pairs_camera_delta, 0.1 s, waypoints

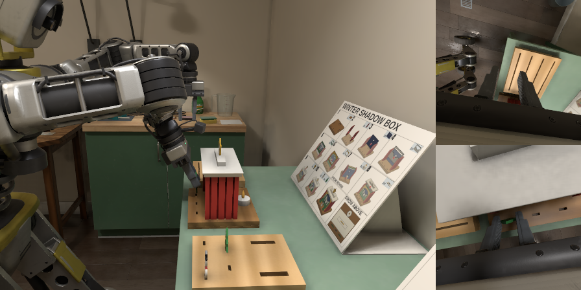R -62 97 884, 44 85 28, 8 28 -96, 25. L -103 -94 1075, -2 96 29, 100 0 8, 34. Base. Camera 409, 2 -96 -29

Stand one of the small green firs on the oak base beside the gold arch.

R: position x=+0 y=+7 z=+2 rotation rx=-0.1 ry=-0.7 rz=+2.4 grip=-25 | L: position x=+0 y=+0 z=+0 rotation rx=+0.4 ry=-0.2 rz=+0.7 | base forward=-1 left=+0 turn_left=+0.0
